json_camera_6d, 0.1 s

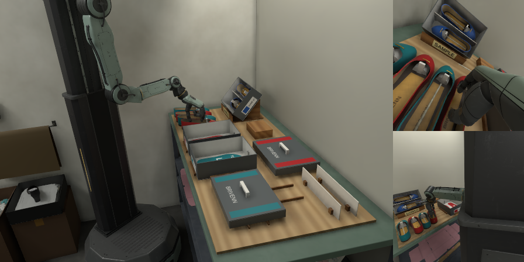R -2 -70 1851, 3 91 42, 100 -3 -1, 31, tips 19 21 149, 20 90 150, 7 52 90, -13 48 80. Base. Camera 767, -7 -91 -41
{"arm": {"position": [-0.002, -0.070, 1.851], "rotation": [-0.005, -0.416, 0.909, 0.999, -0.032, -0.009], "gripper": 0.031, "thumb": [0.019, 0.021, 0.149], "index": [0.020, 0.090, 0.150], "middle": [0.007, 0.052, 0.090], "ring": [-0.013, 0.048, 0.080]}, "base": [0.000, 0.000, 0.000]}

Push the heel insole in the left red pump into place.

{"arm": {"position": [-0.001, -0.054, 1.858], "rotation": [-0.005, -0.417, 0.909, 0.999, -0.034, -0.010], "gripper": 0.031, "thumb": [0.019, 0.021, 0.149], "index": [0.020, 0.090, 0.150], "middle": [0.008, 0.052, 0.089], "ring": [-0.013, 0.048, 0.080]}, "base": [0.000, 0.000, 0.000]}
